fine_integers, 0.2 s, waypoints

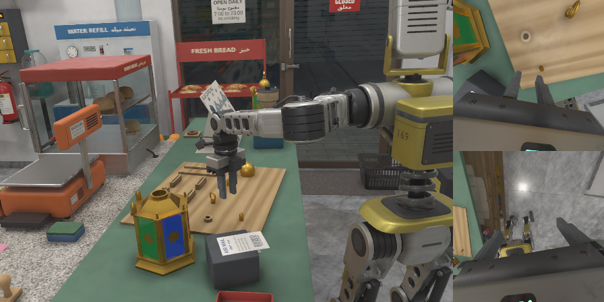R 388 -217 415, 0 0 -100, 0 -100 0, 110. L 72 525 120, 0 0 -100, 57 -82 0, 30. Base. Camera -899 686 603, 93 -16 -34, -18 -98 -5
38841,-21696,41536,-31402,16,-12,11000,7212,52540,11968,-29966,-9324,42,2997,0,0,0

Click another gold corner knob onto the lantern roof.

38834,-21678,41585,-31402,14,-10,11000,8629,49224,8968,-30445,-7610,39,2997,11,10,6
